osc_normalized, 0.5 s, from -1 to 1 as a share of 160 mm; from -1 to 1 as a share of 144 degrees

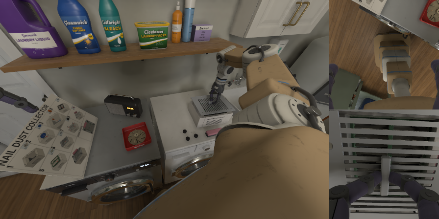R 253 -711 155, 0 0 -100, -83 56 0, 5, tips 0 -10 145, 0 12 146. L 398 95 486, 0 0 -100, 0 -100 0, 126, tips 0 75 146, 0 -74 147. Base. Head -45 44. Camera 73 -63 645, 51 -51 -70, -71 -71 0

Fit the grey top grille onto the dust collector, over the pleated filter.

[0.001, 0.000, -0.074, 0.002, 0.003, 0.000, 1.00, 0.000, 0.000, 0.000, 0.000, 0.000, 0.000, 0.001, -0.001, 0.000, 0.000, 0.000, 0.000, -1.00, 0.000, 0.000, 0.000, 0.000, 0.000, 0.000, 0.000, 0.000, 0.000, 0.000, 0.000]
